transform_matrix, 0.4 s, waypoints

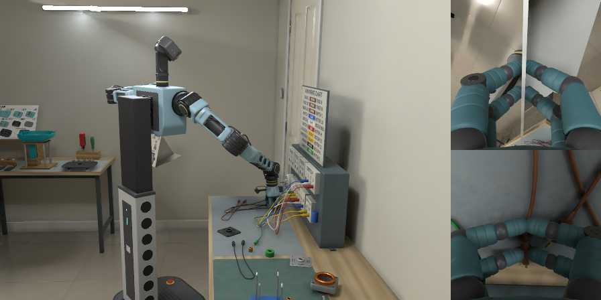R 443 -412 -5, 7 -4 -100, 50 86 0, 0, tips 19 -5 110, 19 7 110, -19 10 108, -19 -10 108. L 247 519 360, -25 0 -97, 97 0 -25, 0, tips 19 4 129, 19 -9 129, -19 -9 130, -19 3 129. Base. Camera -917 -1800 713, 59 78 -21, 80 -60 1
right matrix: -0.862 0.502 0.069 0.443 0.501 0.865 -0.040 -0.412 -0.080 0.000 -0.997 -0.005; gripper: 0.000; thumb: 0.019 -0.005 0.110; index: 0.019 0.007 0.110; middle: -0.019 0.010 0.108; ring: -0.019 -0.010 0.108
left matrix: 0.004 0.968 -0.252 0.247 1.000 -0.005 -0.003 0.519 -0.004 -0.252 -0.968 0.360; gripper: 0.000; thumb: 0.019 0.004 0.129; index: 0.019 -0.009 0.129; middle: -0.019 -0.009 0.130; ring: -0.019 0.003 0.129
base: 0.000 0.000 0.000

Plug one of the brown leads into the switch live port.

right matrix: -0.862 0.502 0.068 0.441 0.500 0.865 -0.040 -0.410 -0.079 0.000 -0.997 0.028; thumb: 0.019 0.001 0.104; index: 0.019 -0.004 0.102; middle: -0.019 0.002 0.103; ring: -0.019 -0.001 0.103
left matrix: 0.004 0.967 -0.253 0.247 1.000 -0.004 0.000 0.519 -0.002 -0.253 -0.967 0.361; thumb: 0.018 -0.014 0.119; index: 0.019 0.024 0.104; middle: -0.018 0.029 0.098; ring: -0.018 -0.031 0.102
